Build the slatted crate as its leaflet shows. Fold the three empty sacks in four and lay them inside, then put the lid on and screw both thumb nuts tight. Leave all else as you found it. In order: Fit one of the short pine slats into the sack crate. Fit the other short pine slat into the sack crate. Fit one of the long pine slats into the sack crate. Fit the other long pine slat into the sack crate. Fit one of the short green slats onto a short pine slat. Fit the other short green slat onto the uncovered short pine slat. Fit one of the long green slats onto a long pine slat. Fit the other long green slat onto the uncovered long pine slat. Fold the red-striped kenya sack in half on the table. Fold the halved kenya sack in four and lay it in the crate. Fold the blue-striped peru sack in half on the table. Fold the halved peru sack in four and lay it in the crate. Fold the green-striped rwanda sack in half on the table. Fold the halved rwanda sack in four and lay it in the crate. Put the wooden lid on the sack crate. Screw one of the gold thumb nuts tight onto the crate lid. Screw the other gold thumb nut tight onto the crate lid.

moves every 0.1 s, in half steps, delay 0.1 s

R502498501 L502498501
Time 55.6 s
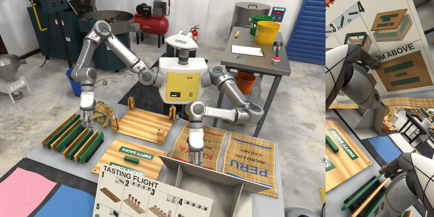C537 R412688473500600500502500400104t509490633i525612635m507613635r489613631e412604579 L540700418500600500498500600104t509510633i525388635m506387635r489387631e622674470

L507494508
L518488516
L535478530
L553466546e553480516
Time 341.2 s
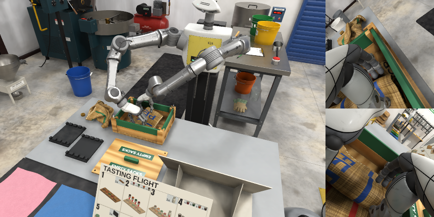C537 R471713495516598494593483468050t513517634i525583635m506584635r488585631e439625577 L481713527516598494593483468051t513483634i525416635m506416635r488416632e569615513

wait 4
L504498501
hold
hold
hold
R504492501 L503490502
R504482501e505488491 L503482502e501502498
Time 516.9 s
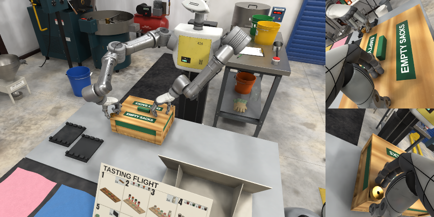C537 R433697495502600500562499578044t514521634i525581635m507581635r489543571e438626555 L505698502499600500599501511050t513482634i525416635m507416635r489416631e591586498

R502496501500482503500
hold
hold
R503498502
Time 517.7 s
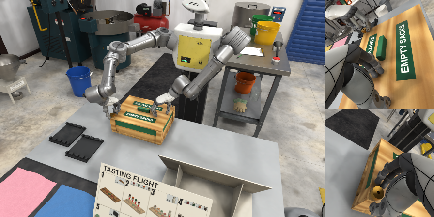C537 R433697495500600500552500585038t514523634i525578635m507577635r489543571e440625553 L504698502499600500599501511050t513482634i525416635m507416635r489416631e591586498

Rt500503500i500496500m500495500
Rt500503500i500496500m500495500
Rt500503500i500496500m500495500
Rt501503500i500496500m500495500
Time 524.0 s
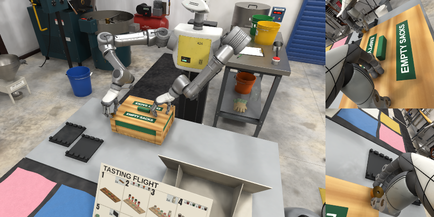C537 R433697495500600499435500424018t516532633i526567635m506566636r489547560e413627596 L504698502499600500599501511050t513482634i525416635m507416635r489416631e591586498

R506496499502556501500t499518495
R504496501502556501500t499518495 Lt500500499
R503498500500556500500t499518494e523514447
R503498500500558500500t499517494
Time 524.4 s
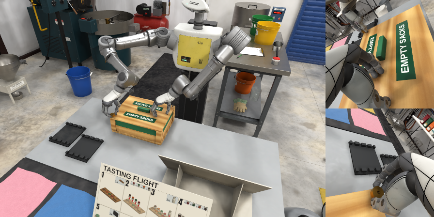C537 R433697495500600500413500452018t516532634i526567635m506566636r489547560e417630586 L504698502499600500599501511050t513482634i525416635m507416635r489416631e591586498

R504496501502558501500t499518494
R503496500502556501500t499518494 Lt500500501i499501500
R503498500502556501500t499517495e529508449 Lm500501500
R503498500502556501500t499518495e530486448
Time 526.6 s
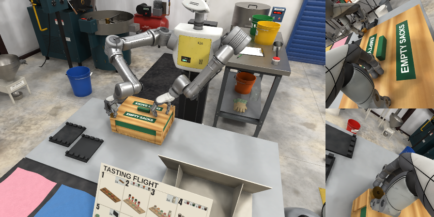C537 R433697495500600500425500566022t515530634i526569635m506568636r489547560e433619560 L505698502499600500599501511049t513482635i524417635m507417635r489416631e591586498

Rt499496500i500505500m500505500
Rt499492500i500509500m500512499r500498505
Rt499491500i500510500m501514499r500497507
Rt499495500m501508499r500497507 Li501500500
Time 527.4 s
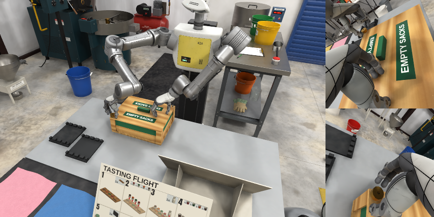C537 R433697495500600500425500566043t514521634i525580635m507581635r489544570e433619560 L505698502499600500599501511049t513482634i525417635m507417635r489416631e591586498

hold
hold
R502498501 Lt500501500
hold
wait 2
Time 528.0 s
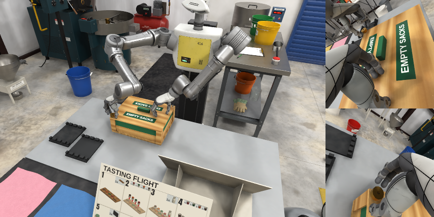C537 R433697495500600500425500566043t514521634i525580635m507581635r489544571e433618560 L504698502499600500599501511049t513482634i525417635m507417635r489416631e591586498

R504498501500486500500
R504498501500468500500
R502498501499448502500
R500498503499434502500e477486530
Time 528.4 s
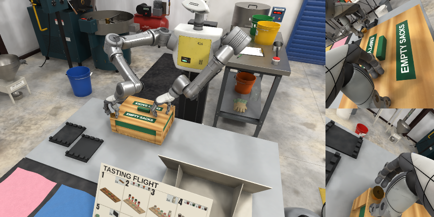C537 R433697495500600500416500554043t514521634i525580635m507581635r489544571e432617561 L504698502499600500599501511049t513482634i525417635m507417635r489416631e591586498

R502498501500428500500
R503498502500426500500
R503500502500426500500
R502498501500426500500e470488552
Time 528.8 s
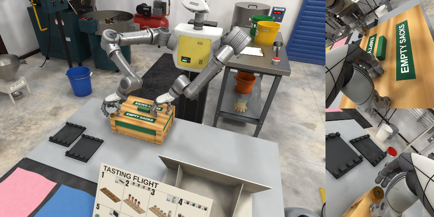C537 R433697495500600500400500504043t514521634i525580635m507581635r489544571e426614569 L504698502499600500599501511049t513482634i525417635m507417635r489416631e591586498

R502498501498426499500
R503496500498426499500
R502498501498426499500e473496555
R502498501498426499500
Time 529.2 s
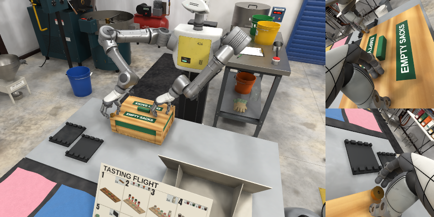C537 R433697495500600501412500452043t514521634i525580635m507581635r489544571e420612581 L504698502499600500599501511050t513482634i525417635m507417635r489416631e591586498

R500498503498426499500
R500500503498426499500e482494552
R502498501498426499500
R500496500498426499500 Lt500500501
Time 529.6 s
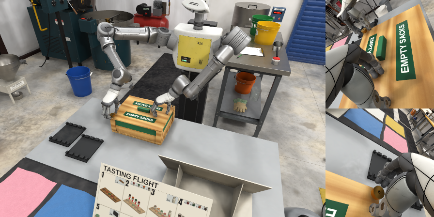C537 R433698495499600501450500413043t514521634i525580635m507581635r489544571e415610592 L504698502499600500599501511050t513482634i525417635m507417635r489416631e591586498

R500496500498426499500
R500498500500430497500e506468499
R500498500500442497500
R501496498498454499500
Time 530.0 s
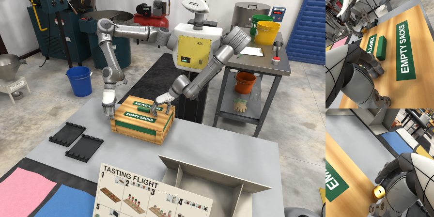C537 R433698496499600501495501400043t514521634i525580635m507581635r489544571e415606597 L504698502499600500599501511049t513482635i525417635m507417635r489416631e591586498

R503498500500462500500
R498496499500464500500e534444450
R498496499500468500500 Lt500500499
R503498500499470502500e503510482
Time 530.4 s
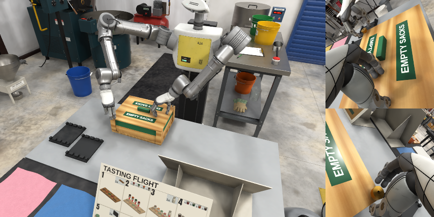C537 R432697495500600500528499404043t514521634i525580635m507581635r489544571e419596591 L504698502499600500599501511049t513482635i525417635m507417635r489416631e591586498

R508498503502468501500
R505498504502468501500 Lt500501500
R502498504502464501500
R503498502502448501500
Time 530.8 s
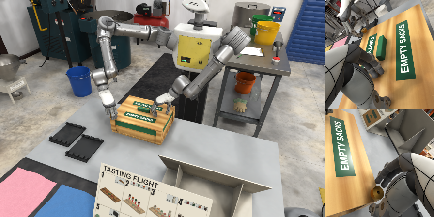C537 R433697495500600500549500413043t514521634i525580635m507581635r489544571e417601592 L504698502499600500599501511050t513482634i525417635m507417635r489416631e591586498

R504498501500434500500e497568475
R504498501501426498500
R503498500501424498500e520548442
R502500501500426500500 Lt500500501
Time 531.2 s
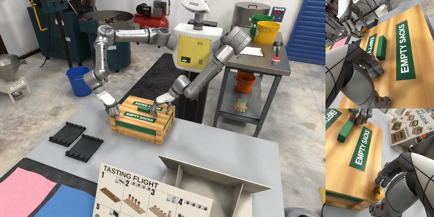C537 R433697495500600500584500445043t514521634i525580635m507581635r489544571e416614589 L504698502499600500599501511050t513482634i525417635m507417635r489416631e591586498

R503500500500426500500
R502500501502426501500
R502500501503426502500e548528416
R502500501502424504500
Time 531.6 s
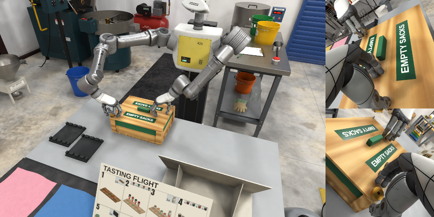C537 R433697495501600499600499496043t514521634i525580635m507581635r489544571e421622576 L504698502499600500599501511049t513482634i525417635m507417635r489416631e591586498

R503498500502424504500
R502500501502426504500
R502498501502426504500e557516433
R502498501502426504500
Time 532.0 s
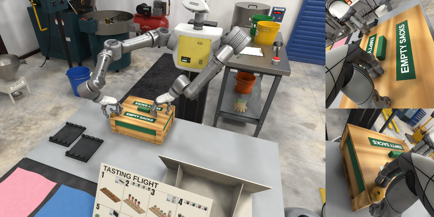C537 R433698495501600499588499548043t514521634i525580635m507581635r489544571e431626562 L504698502499600500599501511049t513482634i525417635m507417635r489416631e591586498

R502496501502430504500
R502498501502444504500e538502464
R502498501501460506500 Lt500501500
R502498501500478503500
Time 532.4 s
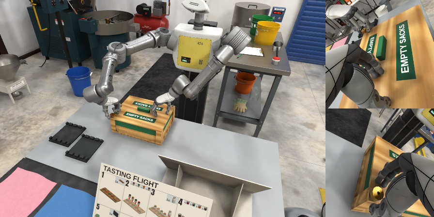C537 R433697495501600500557499582043t514521634i525580635m507581635r489544571e438627554 L504698502499600500599501511049t513482634i525417635m507417635r489416631e591586498

R502498501
R502498501500500503500
Lt500501500
hold
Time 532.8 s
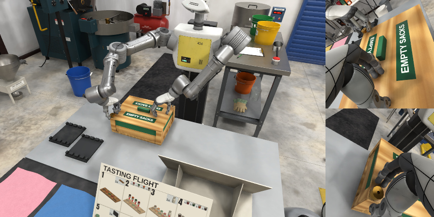C537 R433697495500600500552500585043t514521634i525580635m507581635r489544571e439626553 L504698502499600500599501511050t513482634i525417635m507417635r489416631e591586498

Rt500502500i500499500m500498500
Rt501504500i500496500m500495500
Rt501504500
Rt501504500i500497500m500495500
Rt500503500i500497500m500495500
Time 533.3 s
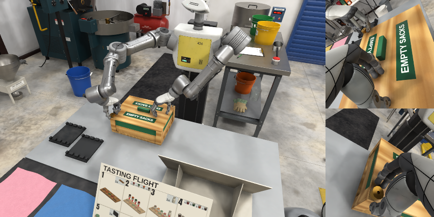C537 R433697495500600500552500585036t514524634i525577635m507577635r489544571e439626553 L504698502499600500599501511049t513482634i525417635m507417635r489416631e591586498

Rt500503500i500497500m500495500
Rt500503500i500497500m500495500
Rt500503500i500497500m500495500
Rt501503500i500497500m500495500
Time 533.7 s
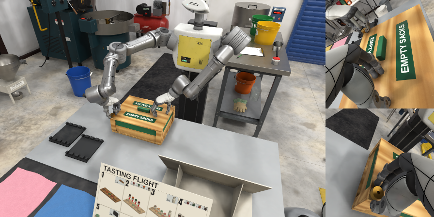C537 R433697495500600500552500585029t515527634i525574635m507572635r489544571e439626553 L504698502499600500599501511050t513482634i525417635m507417635r489416631e591586498

Rt501503500i500497500m500495500
Rt501504501i500497501m500501500
Rt500499500i500497500
Ri500496500
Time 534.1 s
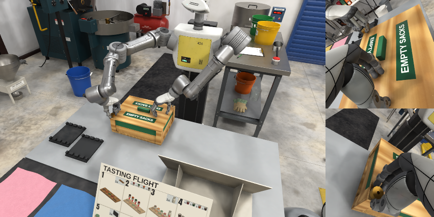C537 R433697495500600500552500585023t515530634i525570635m507568636r489544571e439626553 L504698502499600500599501511049t513482634i525417635m507417635r489416631e591586498

Ri500494500
Rt501508499i500498499m499497499
Rt501513498i499496498m499495498r500500497
R502498501t501512498
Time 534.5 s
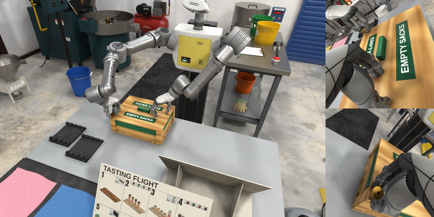C537 R433697495500600500552500585022t515530634i526568636m507569635r489544571e439626553 L504698502499600500599501511049t513482634i525417635m507417635r489416631e591586498

Rt501511497i499495498m500495498r500500497
Rt501512497i499493498m500494498r500500497
Rt501514496m500493497r500500497
Rt501514496r500500497
Rt501514496r500501497
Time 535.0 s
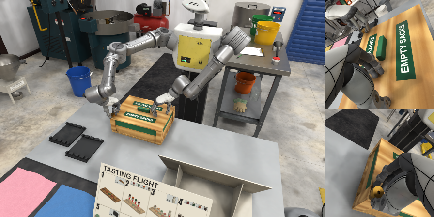C537 R433697495500600500552500585020t515532634i525568635m507568635r489544566e439626553 L504698502499600500599501511050t513482634i525417635m507417635r489416631e591586498

Rt500514496m500493498r500501497
R503498502500508500500t500514496r500501497
R503498502500520500500t500514496
R503498502500534500500t500513496r500501498
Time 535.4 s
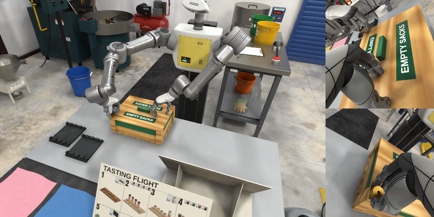C537 R433697495500600500554500584020t516532634i526568635m507568635r489545562e439626553 L504698502499600500599501511049t513482634i525417635m507417635r489416631e591586498

R503498502500546500500t500513496
R503498502500554500500t500515496i499493498r500501499
R503498502500556500500t500516496m499492497e476494524
R503498502498556499500t500515496
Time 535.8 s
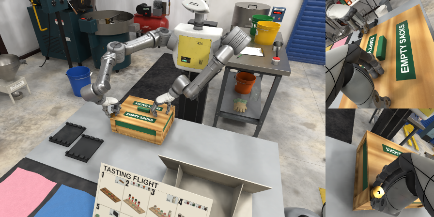C537 R433697495500600500577500563020t516532634i526568635m507568635r489546561e436627557 L504698502499600500599501511050t513482634i525417635m507417635r489416631e591586498

R503496502498556499500t500518495i499492498
R503498502498556499500t500520493m500491496 Lt500500501
R503498502500556500500t500520493e471490538
R503496502500554500500t500520493i498492497
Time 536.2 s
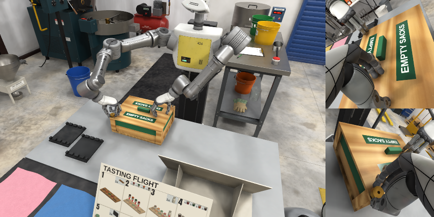C537 R433698495500600500596500527019t516532634i526567635m506568635r489546560e428625566 L504698502499600500599501511050t513482634i525417635m507417635r489416631e591586498

R503496502498554499500t500520494
R503496502498556499500t500520494
R503496502498556499500t500520494e474484546 Lt500500499
R503496502498556499500t500520494
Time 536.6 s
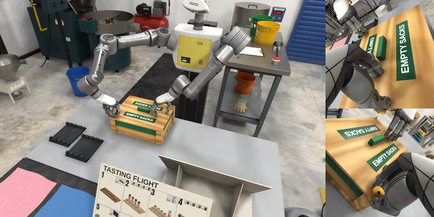C537 R433698495500600501599500487019t516532634i526567635m507568635r489546560e422621576 L504698502499600500599501511049t513482635i525417635m507417635r489416631e591586498

R503496502497556500500t500520494
R503496502499556502500t500520494e483474538
R503496502500554500500t500520494
R504496501498554499500t500519494
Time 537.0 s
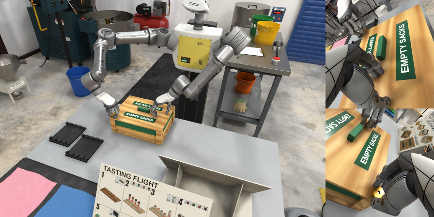C537 R433698495500600500586500449019t516532634i526567635m507568635r489546560e417616586 L504698502499600500599501511049t513482634i525417635m507417635r489416631e591586498

R504498501499556502500t499520494e497462523 Lt500500501
R503498502499556502500t499520494
R502496501499554502500t499520494i499492498e512442501
R503498500499546502500t499519494
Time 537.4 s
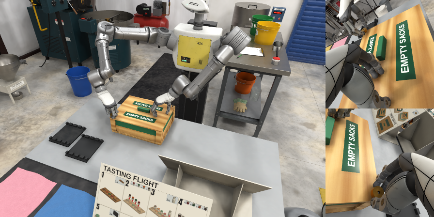C537 R433698495500600501563501422019t516532634i526567635m507568635r489546560e416607592 L504698502499600500599501511050t513482634i525417635m507417635r489416631e591586498

R504498501499536502500t499519494
R504496501499528502500t498515495i498493498m500492497r500501500
R500496500499526502500t498514496i499494498m500493497e519466479
R504498501500524500500t498514496
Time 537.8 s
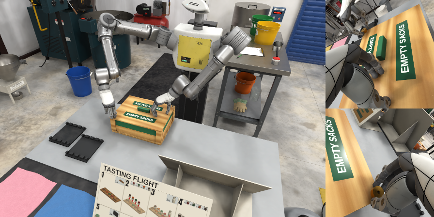C537 R433698495500600500534500406019t516532634i526567635m507568635r489546560e420595589 L504698502499600500599501511049t513482634i525417635m507417635r489416631e591586498

R506498502498526499500t498515495
R503498502498524499500t498515496i499495499
Rt498516495m499492497
R504496501t498515495i498494498
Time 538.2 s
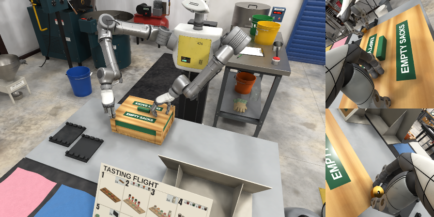C537 R433698495500600500516500401019t516532634i526568635m507569635r489547560e417599594 L504698502499600500599501511050t513483634i525417635m507417635r489416631e591586498

Rt498513496i498494498m500493497
Rt498514496
R503498502500506500500t498514496
R503498502500516500500t498514496i499495499
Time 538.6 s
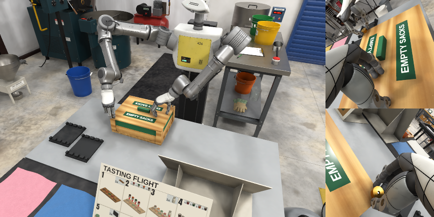C537 R433698495500600500515500401020t516532634i526567635m507568635r489547560e417600594 L504698502499600500599501511049t513482634i525417635m507417635r489416631e591586498

R504498501500528500500t498514496
R504498501500542500500t498516495i499494498m499492497
R503496502500552500500t498518495i499493498m499491497 Lt500500499
R502496501499556502500t498520493i499492497m499490496
